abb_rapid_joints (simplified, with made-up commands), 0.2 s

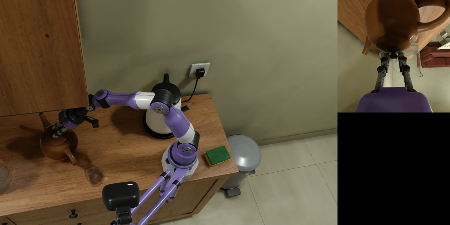R joints -19 27 91 -17 25 168, 428 222 150, 46 44 -77, -69 72 0, 21. Camera -89 544 1165, 18 -53 -83, -84 -52 14
MoveAbsJ [-19.0,26.7,90.5,-17.1,25.0,167.7], v10, fine, tool0;
g_MoveTo 20.6;

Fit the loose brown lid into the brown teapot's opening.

MoveAbsJ [-19.0,27.0,90.5,-17.1,25.1,167.8], v20, fine, tool0;
g_MoveTo 39.6;
